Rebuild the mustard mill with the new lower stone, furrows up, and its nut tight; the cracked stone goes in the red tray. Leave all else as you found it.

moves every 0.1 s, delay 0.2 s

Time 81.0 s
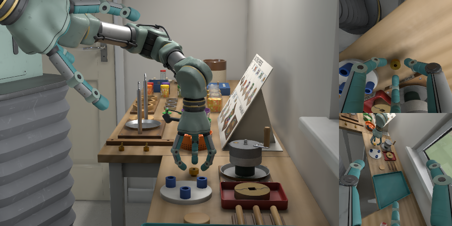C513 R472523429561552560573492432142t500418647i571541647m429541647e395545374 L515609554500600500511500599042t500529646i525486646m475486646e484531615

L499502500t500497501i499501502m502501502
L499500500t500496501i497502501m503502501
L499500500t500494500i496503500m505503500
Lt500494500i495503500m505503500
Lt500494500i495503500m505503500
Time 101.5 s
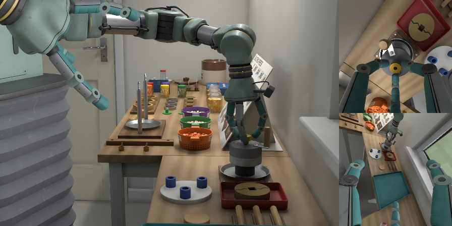C513 R472523429561552560573492432142t500418647i571541647m429541647e395545374 L548586546510599494474497404033t500524647i521487647m479487646e496518603

L499498500493424505500
L499498500493424505500
L499498500492424505500
L499499500493425504500e502506496
L498499500493425504500
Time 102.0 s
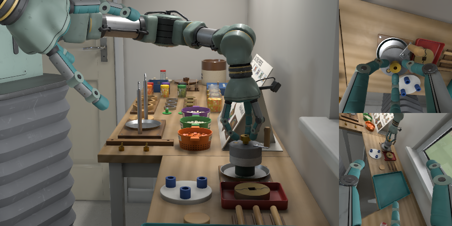C513 R472523429561552560573492432142t500418647i571541647m429541647e395545374 L548586546509599494575489435033t500525646i521487647m479487646e495522603

L499498500493425505500
L498498499492424505500
L499499500492424505500
L499499500493424505500
L499499500493425505500
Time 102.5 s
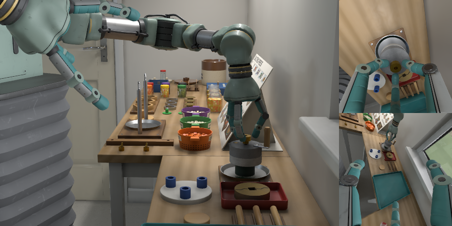C513 R472523429561552560573492432142t500418647i571541647m429541647e395545374 L548586546510599493598492519033t500525646i521487647m479487646e495524603

L499499500493424505500
L498498500493424505500
L499498500493424504500
L498498500493425505500
L499499500492425504500
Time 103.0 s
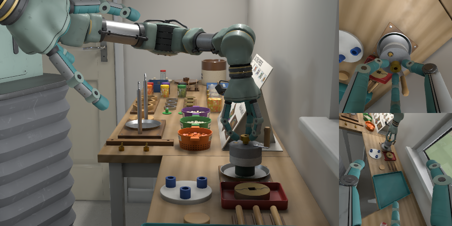C513 R472523429561552560573492432142t500418647i571541647m429541647e395545374 L548586546510599494535503593033t500525646i521487647m479487646e495528602

L499499500492425505500
L499499500492424505500
L499498500493427505500
L499498500496439506500
L499498499499455506500t500497500i496502500m502502500e506510486
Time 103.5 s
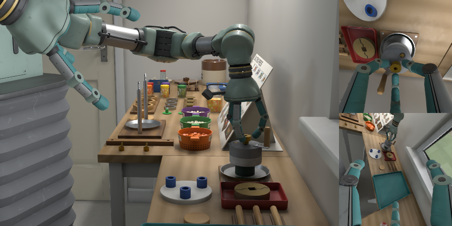C513 R472523429561552560573492432142t500418647i571541647m429541647e395545374 L548586546510599493432511573033t500525646i521487647m479487646e494534601

L499499499501473505500t500496500i496503500m503502500
L499500499i496503500m503502501
Lt500496501i495503500m503502501
Lt500496500i495503500m504502500
Lt500495500i495503500m502501500
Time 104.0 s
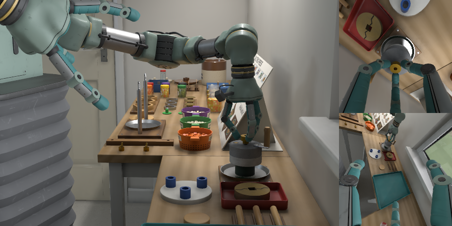C513 R472523429561552560573492432142t500418647i571541647m429541647e395545374 L548586546506600496405507531026t500521646i518490647m481489646e495537598

Lt500497498i496502497m505503497
Lt500493496i490506494m511506494
L499499501t500490495i486508492m514509493
Li487508493
hold
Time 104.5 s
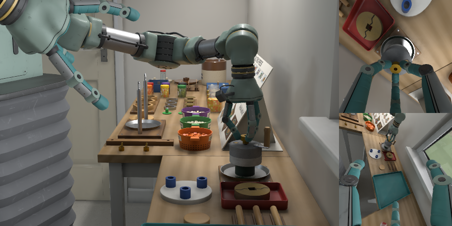C513 R472523429561552560573492432142t500418647i571541647m429541647e395545374 L548586546506600496405507530022t500519646i515491646m483490646e495537598

Li487508493
L498498502i486508492m514507493
Lt500490495m514508493
hold
Lt500489495i485509491m514509492
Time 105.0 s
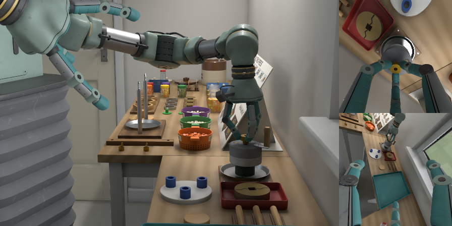C513 R472523429561551560573492432142t500418647i571541647m429541647e395545374 L548586546506600496405507530021t500518646i515491646m483490646e495537598

hold
hold
L499498501501523499500
L499498501503546498500
L499498501504567498500
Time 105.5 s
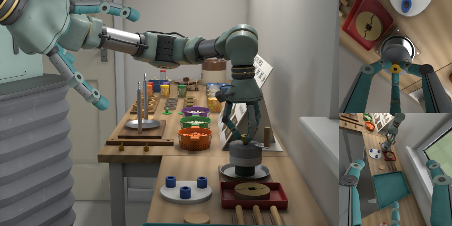C513 R472523429561551560573492432142t500418647i571541647m429541647e395545374 L548586546506600496405507530021t500518646i516491646m483490646e495537598

L499498501505575497500
L499498501504578497500
L499497501504578497500
L499497501504578497500
L499498501505578497500
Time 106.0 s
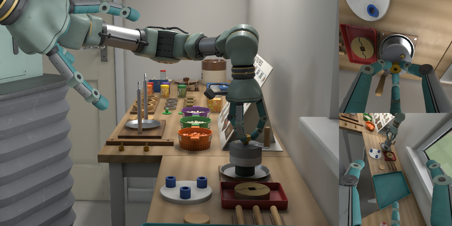C513 R472523429561551560573492432142t500418647i571541647m429541647e395545374 L548586546506600496461506592021t500518646i515491646m483491646e495532600

L499498501505578496500
L499498501505578496500i486509492m516508492
L499498500504578497500
L499498500504578497500
L499497500504578497500
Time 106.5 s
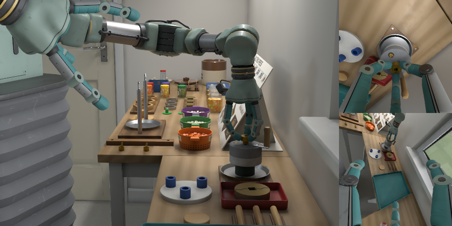C513 R472523429561552560573492432142t500418647i571541647m429541647e395545374 L548586546506600496560499580021t500518646i515491646m483491646e496527600

L499497500504578497500
L499498500505579496500
L499498500505579496500
L498498499504579496500
L498498499504578497500
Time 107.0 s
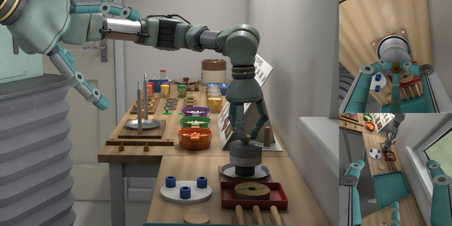C513 R473523429561552560573492432142t500418647i571541647m429541647e395545374 L548586547505600496600495499021t500519646i515492646m483491646e496524601

L498498499504578497500i487508493m515506492
L498498500505578497500
L498497500505578497500
L498497500505578497500
L498497500504578497500i485507492m513507494
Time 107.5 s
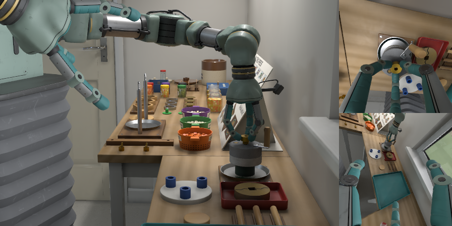C513 R473523429561552560573492432142t500418647i571541647m429541647e395545374 L548586547506600496540494408021t500519647i516492646m484491645e497520601

L498498500504578497500
L498498500504578497500
L498498500504578497500
L498498500504578497500
L498498501504578497500
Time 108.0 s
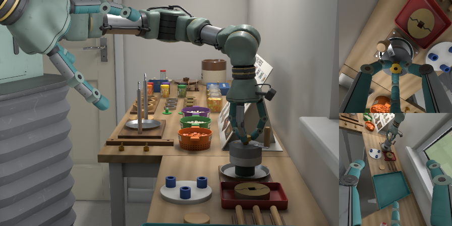C513 R473523429561552560573492432142t500418647i571541647m429541647e395545374 L548586546506600496450500413021t500519646i516492646m484491646e497517600

L498498501505578497500
L498498501504574497500
L498498501503555497500
L498498501502533498500
hold
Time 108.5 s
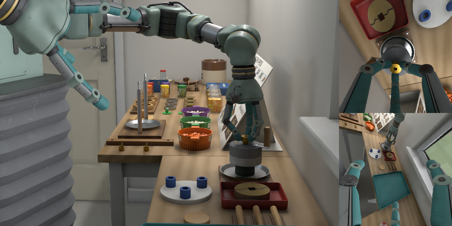C513 R472523429561552560573492432142t500418647i571541647m429541647e395545374 L548586546506600496400505499021t500518646i516491646m484490646e498514600

hold
hold
hold
L498497501498497498500t500495498i492505497m507505497
L498497502496492496500t500501500i499500500m501500500
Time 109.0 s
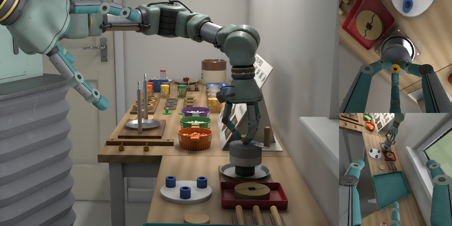C513 R472523429561552560573492432142t500418647i571541647m429541647e395545374 L548587546506600496404507528021t500518646i516491646m484490646e498514600

L498497502495474496500t500502500i501499500m499499500
L498497501494454499500t500503500i502499500m498499500
L499497500493437502500t500503500i502498499m496499500
L499498500492429504500t500503500
L499499500492427505500i501499499
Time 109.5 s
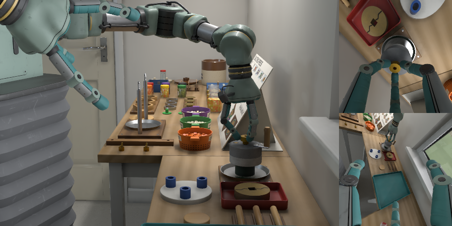C513 R472522429561551560573492432142t500418647i571541647m429541647e395545374 L548586547510599493401510499026t500521646i519490647m482488647e496515603

L499499500492426505500t500502500i502499500
L499499500492426505500m499500500
L498499500492425505500
L498498500492426505500t500501500
L498498500492426505500
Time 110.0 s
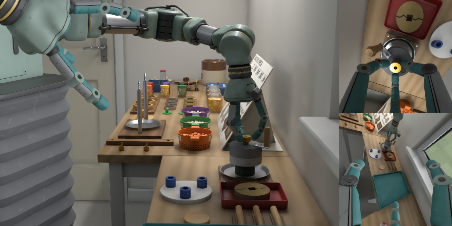C513 R472523429561552560573492432142t500418647i571541647m429541647e395545374 L548586546510599493445500417032t500524646i521488646m479488647e495518603

L499498500492426505500
L499498500492425505500
L499499500492425505500
L499499500492425505500
L499499500492426505500
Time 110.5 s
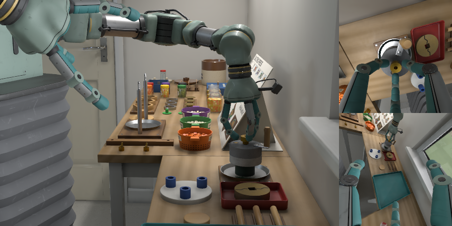C513 R472523429561552560573492432142t500418647i571541647m429541647e395545374 L548586547510599493540489409033t500525646i521488646m479488647e495521604

L498498500492426505500e501507497
L499498500492426505500
L498498500492426505500
L499499500492426505500
L499499500492426505500
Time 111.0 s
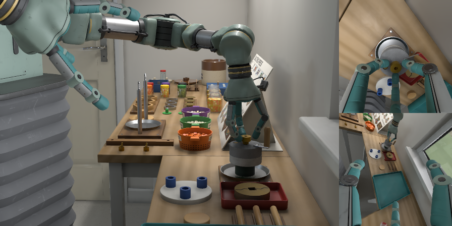C513 R472522429561552560573492432142t500418647i571541647m429541647e395545374 L548586547511599493596488475033t500525646i521488646m479488647e494524604

L499499499492425505500
L499498500492425505500
L498498500492425506500
L499498500492426505500
L498499500492426506500
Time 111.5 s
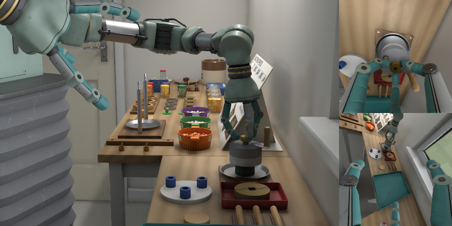C513 R472523429561552560573492432142t500418647i571541647m429541647e394545374 L548586546511599493574497568033t500525646i521488646m479488647e494527603

L499499500492426505500
L498499500492426505500
L499498500492426505500
L499499500492426505500e501510495
L499498500493428506500
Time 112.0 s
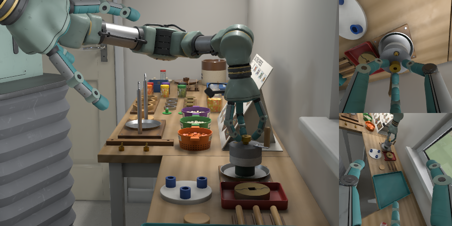C513 R472523429561552560573492432142t500418647i571541647m429541647e394545374 L548586547511599493484509598033t500525646i521488646m479488647e494532603

L499498500496440506500
L499498499499455507500t500497500i497502500m504503500
L499499499500473505500t500496500i496502500m505503500
L499500499i496502500
Lt500496500i496502500m505503499
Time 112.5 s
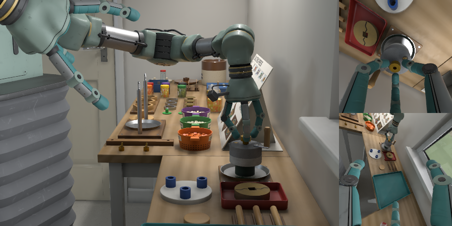C513 R472522429561552560573492432142t500418647i571541647m429541647e395545374 L548586546508600495411509545030t500523646i520489647m480489647e495535600

Lt500496500i496502500m501500499
Li500500499
Lt500497499i494503497m506504497
Lt500494497i490506495m512507495
Li488507494m513508494
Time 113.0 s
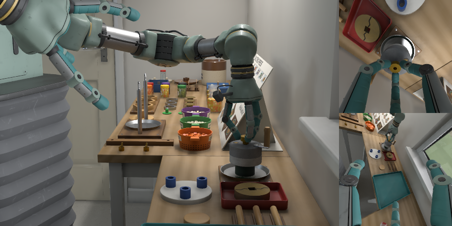C513 R472522429561551560573492432142t500418647i571541647m429541647e395545374 L548586546507600495408508538024t500519647i518490647m482490647e495535599

Lt500494497i489507495
Lm511506495
hold
L498499499
hold
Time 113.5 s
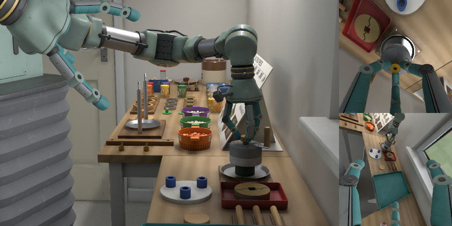C513 R472523429561552560573492432142t500418647i571541647m429541647e395545374 L548586546507600495408508538022t500519646i517490646m484491646e495535599

hold
L498499500502522499500
L498499500503545498500t500492496i488507494m513506494
L498499500505565497500t500491496i487508493m515507493
L498499500505573497500t500490495i486509492m516508491
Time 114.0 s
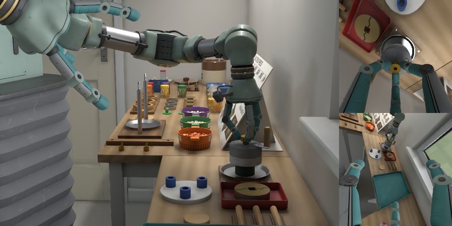C513 R472523429561552560573492432142t500418647i571541647m429541647e395545374 L548586546507600496412508546021t500519646i516490646m484491646e495535599

L498499500505575497500
L498499500505576497500m517508492
L498498500505576497500i487509493m516508492
L498498500505576497500
L498498500505575497500
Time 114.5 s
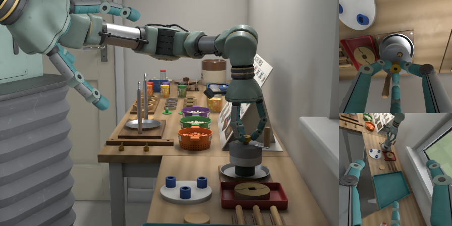C513 R472523429561552560573492432142t500418647i571541647m429541647e395545374 L548587546506600496487505599021t500519646i515491645m483491646e495530600

L499499500505575496500
L499498500505576496500i488508494m517507491
L499499500505576496500t500490496i489506495m516505493
L499498500505576496500t500493497i492505497m513504495
L499499500505576496500t500492497m512504495
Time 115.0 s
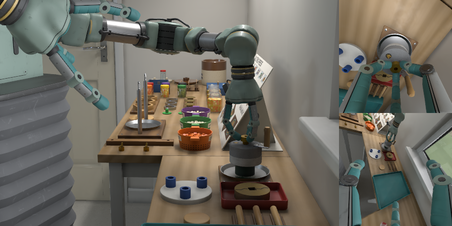C513 R472523429561552560573492432142t500418647i571541647m429541647e395545374 L548587546506600496577498564021t500519646i516491645m484492646e496526601

L499499500505576496500
L499499500505576496500
L499499500505576497500t500491496i490505496
L499499500505576497500t500492496i491504496
L499499500505576497500t500491496i490505496
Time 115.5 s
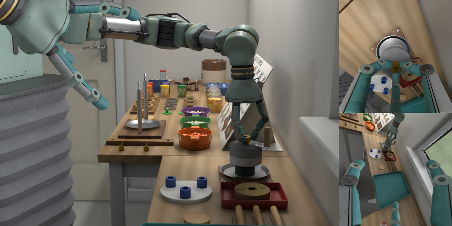C513 R472522429561552560573492432142t500418647i571541647m429541647e395545374 L548586546506600496595493468021t500520646i517491646m484491646e496522601

L499499500505576496500t500490496i488506495m513506494
L498499500504576496500t500492496i490505496m511505495
L498499500504576496500t500491496i489506495m512506495
L499499500504576497500t500490495i487507494m513507494
L499499500505576497500t500489495i485507493m514508493
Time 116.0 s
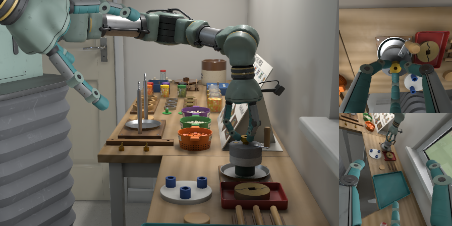C513 R472523429561552560573492432142t500418647i571541647m429541647e395545374 L548587546506600496523495403021t500519646i517491646m485491646e497519601

L499499499505576497500i485507492
L498499499505576496500
L498499499505576496500
L498499499504576496500
L498499500505576497500
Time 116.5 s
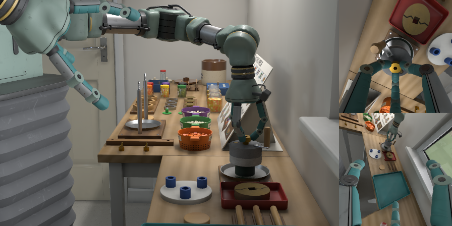C513 R472523429561552560573492432142t500418647i571541647m429541647e395545374 L548587546506600496430502429021t500518646i517491646m485491646e497516601

L498499500505572497500
L499499500504553498500
L498499499502531499500
hold
hold
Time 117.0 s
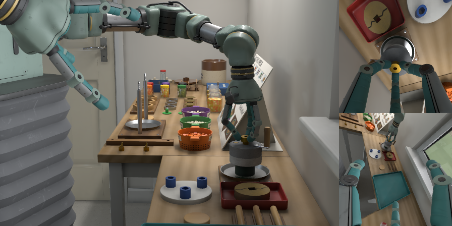C513 R472523429561552560573492432142t500418647i571541647m429541647e395545374 L548587546507600496401507512021t500518645i516490646m484491646e497514600

hold
hold
L498499500498498497500t500495498i493505497m508504497
L497499500496494495500t500501500i499500500m501500500
L497499501494477495500t500502500i501499500m499499500
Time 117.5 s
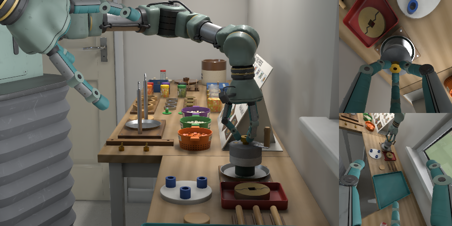C513 R472523429561552560573492432142t500418647i571541647m429541647e395545374 L548587546506600496402507519021t500518645i516490646m484491647e497514600

L498499501493458499500t500503500i502499500m498499500
L499499500492443502500t500504500i503498499m497499499
L499498500492436504500t500502500
L499498500492434505500i502499500
L499498500492434505500t500501500m498499500
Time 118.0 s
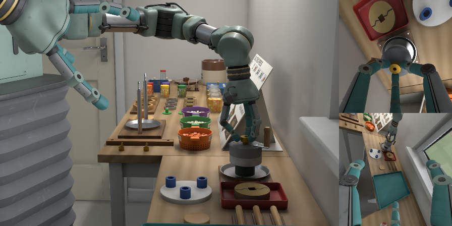C513 R472522429561552560573492432142t500418647i571541647m429541647e395545374 L548587546512599492402510485027t500521646i519489647m481489647e495516604

L499498500492434505500i502500500e501504498
L498499501492434505500t500502501i501500500
L499498500492433505500
L499499500492433505500
L499499500492433505500t500501500
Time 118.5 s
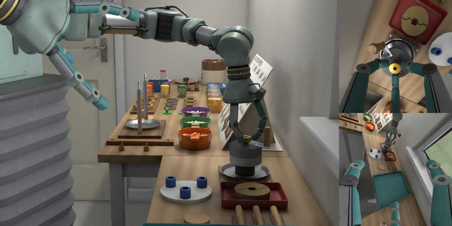C513 R472522429561552560573492432142t500418647i571541647m429541647e395545374 L548587546512599492457498410032t500524646i521488646m479488647e495518604

L499498500493437505500
L499498500497452506500
L500498499502470508500
L500499499505485510500
L500499498506493510500t500496500i497502500m503502500
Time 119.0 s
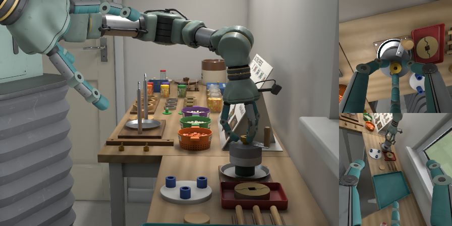C513 R472523429561552560573492432142t500418647i571541647m429541647e395545374 L548587546511599493531489406033t500525646i521488646m479488647e495520604

L500499499505497508500i496502500m504502500
Lt500496500m504502500
L499499500t500496500i496502500m504502500
Lt500496500i496502500m504503500
Lt500496500i501500500m504503500
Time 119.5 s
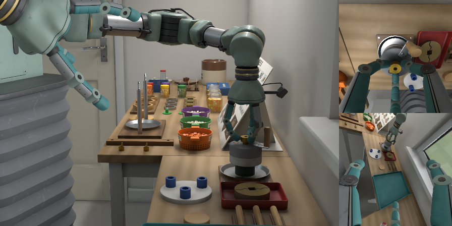C513 R473523429561552560573492432142t500418647i571541647m429541647e395545374 L548587546500600500545500411026t500521646i518489646m482489647e499519597

Lt500497499i496503498m504503498
Lt500491495i487507493m512507493
Lt500488494i483509491m515509491
Lm515508492
L499498500500501500500i485508492m514508492
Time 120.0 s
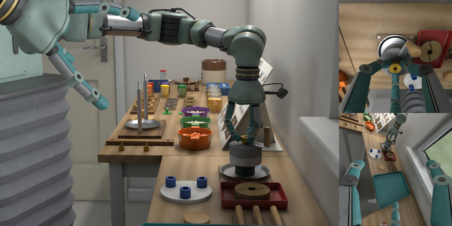C513 R472523429561552560573492432142t500418647i571541647m429541647e395545374 L548587546500600500545500410021t500519646i517490646m484491646e499519597

L498498500500509500500
L499498500500518500500
L499498500500526500500
L498498500500530500500
L498498500500531500500i487510493m515506492
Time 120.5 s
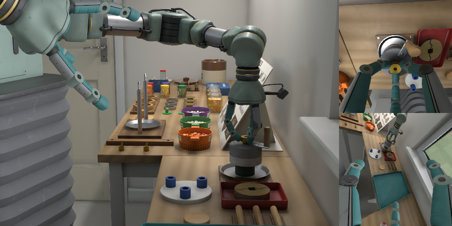C513 R472523429561552560573492432142t500418647i571541647m429541647e395545374 L548587546500600500535500406021t500518646i516490646m484492646e499519597

L498498500500532500500t500488494i487511492m517506491
L498498500500532500500t500486494i485513491m520507490
L498498500500532499500t500485492i483515489m522508488
L498498500500532500500t500484492m523507487
L498498500500530500500i484517488
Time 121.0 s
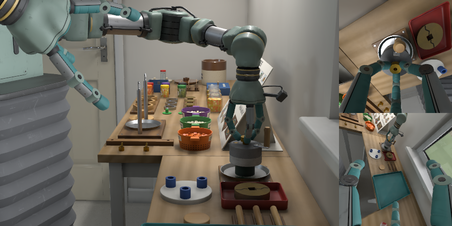C513 R473523429561552560573492432142t500418647i571541647m429541647e395545374 L548587546500600500499500400021t500518646i515489646m483493646e499518597

L499498500500522500500i484519488m523504488
L500498499500513500500
Li486522488m523500489
hold
Li486523488m524499489
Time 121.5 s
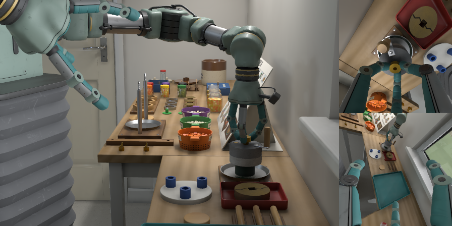C513 R472522429561552560573492432142t500418647i571541647m429541647e395545374 L548587546500600500464500407020t500518646i513486646m484496645e499517597

Li487524487
L499498499500504499500i487525487m524498489
L499498499500511499500
L500498499500517499500i487525487m525497489
L500498499500521500500
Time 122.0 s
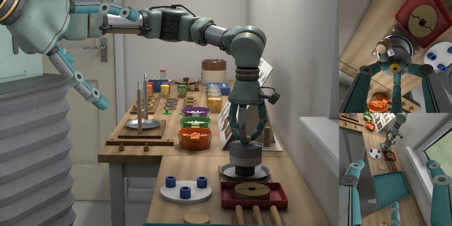C513 R472522429561552560573492432142t500418647i571541647m429541647e395545374 L548587546500600500462500407020t500518646i514487646m484496645e499517597

L500498499500519500500i487526487m524496489
L500498499500514500500
hold
Li488525487m513510492
Lt500482491i484511490m502516497
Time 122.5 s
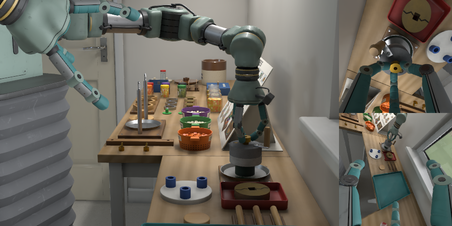C513 R472523429561552560573492432142t500418647i571541647m429541647e395545374 L548587546500600500443500418020t500519646i516493646m495483643e500516596

Li488495497m499521497
Lt500486493i497495502m502517497
Lt500496498i500497501m501505499
L498499502t500501500i503500500m500499499
L498498501t500503500i504499501m498499500
